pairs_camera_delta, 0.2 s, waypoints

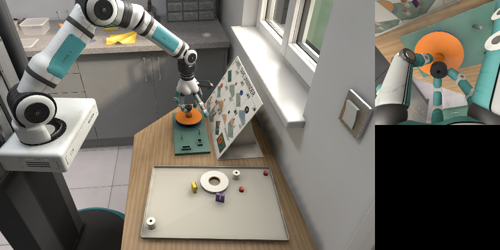R 7 -84 1298, 5 79 62, -93 26 -26, 39, tips 0 -27 146, 112 -36 129, 16 23 146, -16 23 146, -111 -36 131. Base. Camera 820, -2 -80 -60

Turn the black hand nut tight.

rotation rx=+0.0 ry=+0.1 rz=+0.0 grip=-7 thumb thumb_x=+0 thumb_y=+4 thumb_z=+0 index index_x=+0 index_y=+0 index_z=+0 middle middle_x=-2 middle_y=-4 middle_z=+0 ring ring_x=+1 ring_y=-2 ring_z=+0 little little_x=-1 little_y=-1 little_z=-1 | base forward=+0 left=+0 turn_left=+0.0
